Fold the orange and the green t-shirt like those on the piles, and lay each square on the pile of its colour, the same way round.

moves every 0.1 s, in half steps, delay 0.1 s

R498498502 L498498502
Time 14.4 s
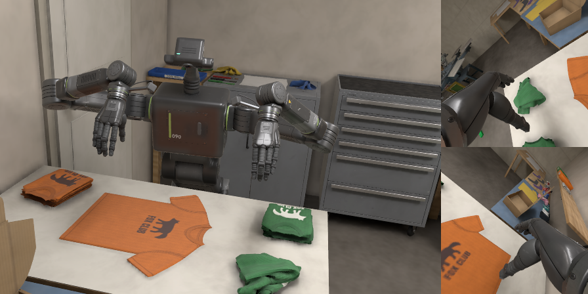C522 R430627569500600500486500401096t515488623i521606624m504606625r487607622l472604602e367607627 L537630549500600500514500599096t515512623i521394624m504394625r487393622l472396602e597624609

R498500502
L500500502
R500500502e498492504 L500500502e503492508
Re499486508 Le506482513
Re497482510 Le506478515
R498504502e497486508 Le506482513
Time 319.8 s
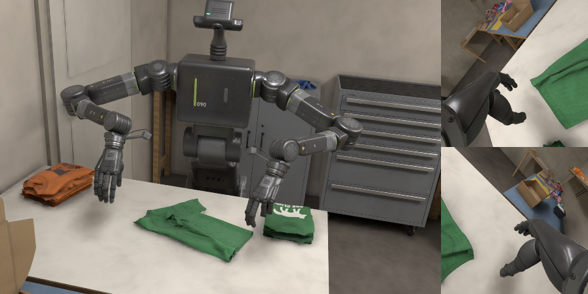C522 R426670574500600500494500400096t515491624i521602625m504602625r488603622l473602604e374621657 L541672550500600500554500584062t515492624i524415625m506415625r490460566l479461560e619622616

R541498487500484500500m500502500 L493500527500520500500t500515500i500487500m500485500
R550500484500480500500 L490498531500526500500m500489500
R560500479500478500500e521510457 L486500538500530500500i500494500
R564500476500476500500 L483500540500534500500
R564502478500474500500 L483502540500534500500
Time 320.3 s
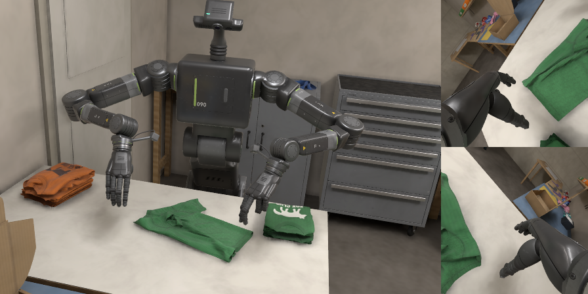C522 R437670570500600500509500400096t515490624i521604625m504604625r488605622l472604603e378623650 L539673557501600500569499572093t515508624i524400626m506399625r490460566l479461560e620621618

R564504480500474498500 L481502539500534500500
R562504480498474498500 L481504539500536500500e502492498
R560504483498474500500 L480504537500536500500
R558506483500474500500 L480504535500534500500
R558506483500474500500 L476504533502534502500
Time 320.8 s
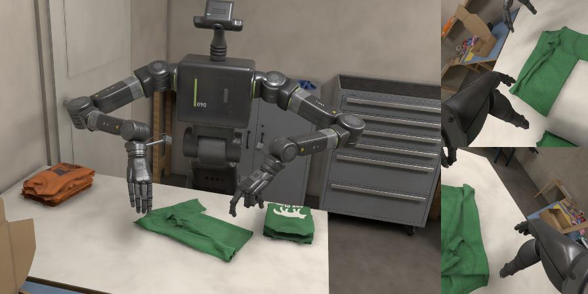C522 R454671565500600500532500405096t515490624i521604625m504604625r488605622l472604603e385627639 L534674567501600500588499547094t515508624i524398626m506399625r490460566l479461560e621620618

R557508485500474500500 L476506533502536502500
R555508485500474500500 L478508531500536500500
R553508488500476498500e530500468 L477510529500534500500
R551510490498476498500 L475508527500534500500
R549512490498474500500 L475508525500534500500
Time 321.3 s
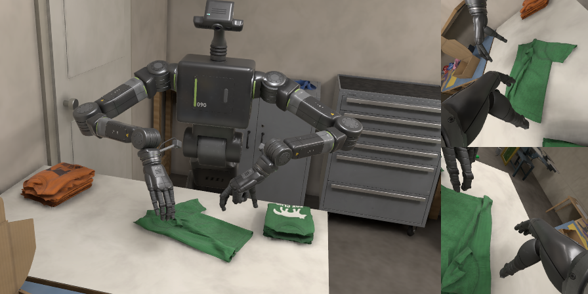C522 R469674560500600500554500416096t515490624i521604625m504604625r488605622l472604603e394628629 L528676574500600500599500517094t515508624i524398626m506399625r490460566l479461560e618622616

R549512490500474500500 L473510523500536500500
R549512492500474500500 L472512521500534500500
R548514494500474500500 L472514519500534500500
R546522496500474498500 L472522519500534500500
R544530497500474498500 L470530518500534500500
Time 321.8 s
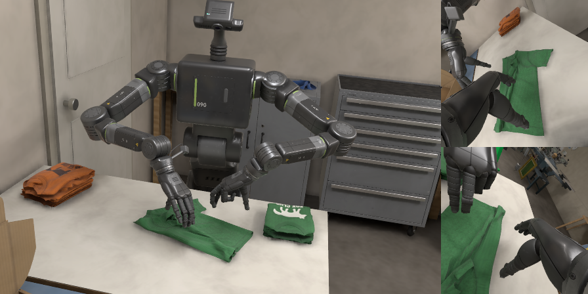C522 R481678557499600500570501429096t515490624i521604625m504604625r488605622l472604603e403630622 L522679580500600500599500488094t515508624i524398626m506399625r490460566l479461560e612626611

R540542497500474500500 L470544516500534500500
R538548495498476500500 L469554514500534500500
R532548496498480500500 L473554511500528500500
R526542499500482500500 L477546511500524500500
R518532500500486500500 L483534508500518500500
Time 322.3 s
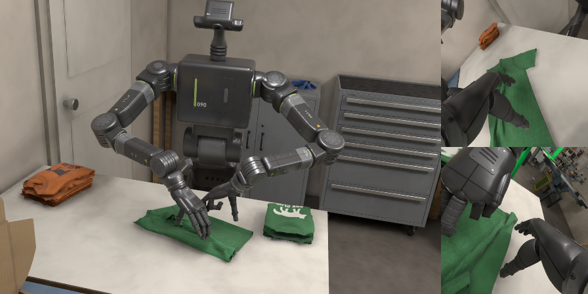C522 R492689556500600500585500448096t515490624i521604625m504604625r488605622l472604603e413634618 L514692583500600500590500457094t515508624i524398626m506399625r490460566l479461560e601633606

R512522501500490498500 L487522506500512500500
L492510503
R500502502
L500498502
hold
hold
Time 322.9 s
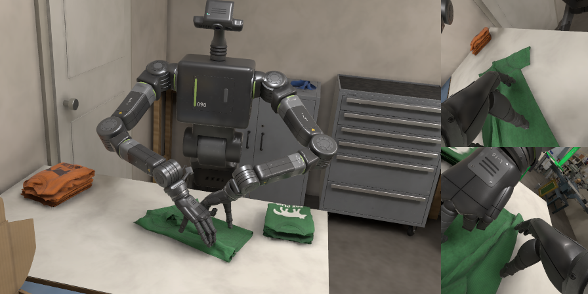C522 R495694555500600500589500455096t515490624i521604625m504604625r488605622l472604603e417637617 L511697584500600500586500448094t515508624i524398626m506399625r490460566l479461560e596636605

hold
hold
R498496502
hold
hold
R498498502
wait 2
R500504502 L498502502
R500514504498502500500 L498508502
R501522506 L498512502
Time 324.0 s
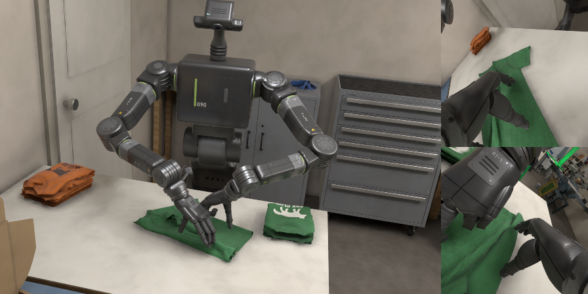C522 R495695555500600500589500455096t515490624i521604625m504604625r488605622l472604603e417637618 L511698584500600500586500448094t515508624i524398626m506399625r490460566l479461560e596636605

R501524506500502502500 L498512502498502498500
R501518506500502502500 L498510502
R500510504 L498506500
R500504502 L498502500
R500502500 L498502502
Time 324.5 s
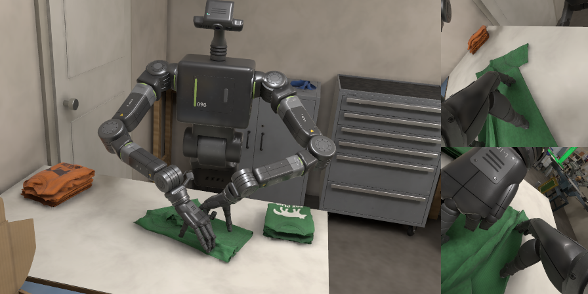C522 R495700556499600500588501453096t515490624i521604625m504604625r488605622l472604603e418639619 L511701584501600500585499448094t515508624i524398626m506399625r490460566l479461560e595638605

R500502502
L500502502
R498502502
Rm500501500 L500502502
Rt501500500
R500500502500500500500
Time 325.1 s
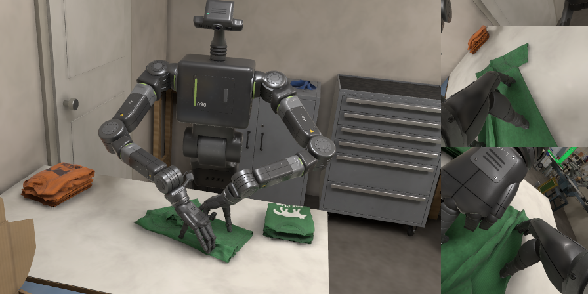C522 R495701556500600499588500453096t515490624i521604625m504604625r488605622l472604603e418640619 L511701584500600500585500448094t515508624i524399626m506399625r490460566l479461560e595638605

hold
Lm500499501
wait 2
Rm501501500 Li500499499m500499500
R498500498
R495500495
R493502493
R491502489 Li500500501
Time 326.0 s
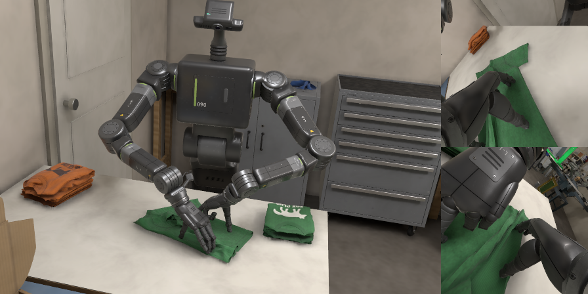C522 R495701556500600499588500453096t516489623i521604625m505605625r488605622l472604603e418640619 L511701584500600500585500448095t515508624i524398625m506398625r490460566l479461560e595638605

R490500487m499500501 L498500502m500499500
R490500485i499500500
R490502485t499500500 L498502500
R488502485
R488502485m499499500
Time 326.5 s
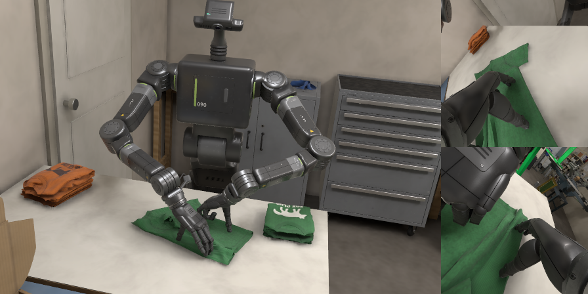C522 R493701552500600499588500453096t516489624i521605625m505605626r488605622l472604603e419639618 L511701584500600500585500448095t515508624i524398625m507398625r490460566l479461560e595638605

R488502485 L498500500i500501500
R488502483t500504501i500498501r500496500l501496502 L498500496
R488502483t500510503i500495502m500498501r500495500 L495502495
R488502485t500515503i500491502m500495500r500494500l500496502 L495502491i499500500
R490502487t499509502i500495501m500496500r500496500l500497501 L493500489
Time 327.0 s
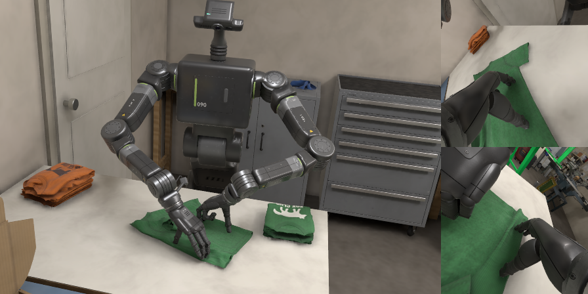C522 R491701548500600499588500453096t516492624i521603625m504605625r488602622l472601604e421639617 L510701584500600500585500448095t515508624i524398625m507398625r490460566l479461560e594638605

R490502487t499503501r500497500l500498501 L492500487m499500501
R491502489m499499500r500497500l500498501 L492502487i500501500
R491502491t499498500 L495502491m499501501
R493502495t499498499i500501500 L495502495
R494502497t499498499
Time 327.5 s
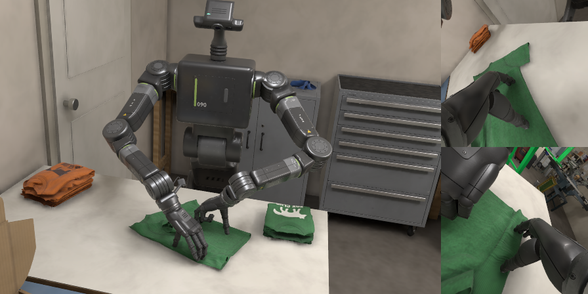C522 R489701545500600500588500453087t516497626i521598626m504601625r488596622l472597606e423638616 L509701581500600500585500447095t515508624i523399625m507397625r490460566l479461560e592638604

Rt499498499 L500502498m499502500
Li500499500
Lm498502500
Rt499499500 Lt500501500m499502501
Rr500499500l500499501 Lm499503501
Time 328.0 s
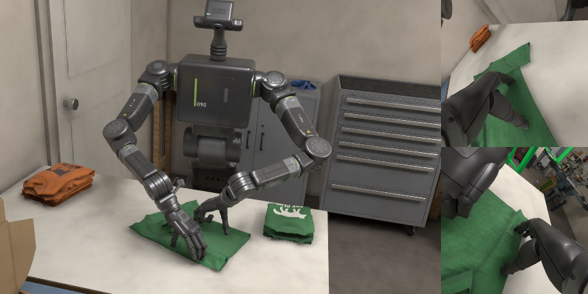C522 R489701544500600500588500453091t516494625i521599626m504601625r488596622l472597606e423638616 L508701580500600500585500447095t515508624i523398625m506397625r490460566l479461560e591638603

hold
hold
hold
R498488502 L502488500
R498476502i500500499 L502476500
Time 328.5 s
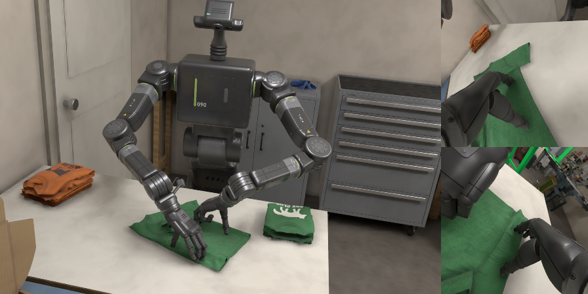C522 R489701544500600499588500453092t515494625i521599626m504601625r488595622l472595607e423638616 L508701580500600500585500447096t515508624i523398625m506397625r490460566l479461560e591638603

R498466500 L500466502
R498464502t500496499i500505499m500503500r500509500l500507496 L498466504m501499499
R500464502i500504500m500504500r500510500 L498464502
R500468502i500504500r500508500 L498468502
R500480502l499506497 L500480502m500499500
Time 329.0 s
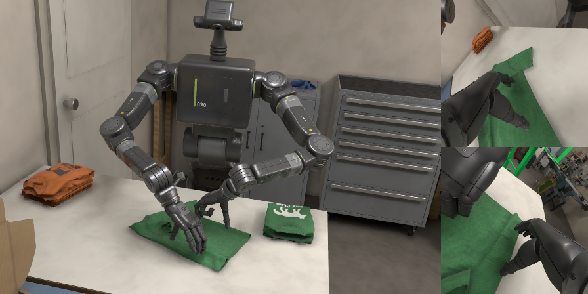C522 R489693544500600499588500453096t515491624i521603625m504603625r488602622l473597606e420635615 L508694580501600499585499448095t515509624i523398625m506399625r490460566l479461560e593635602

hold
R500498502
hold
hold
R495490505t500507501i500496500m500495500r500495500l500496502 L500492502498498502500t500494500i500506500m500506500
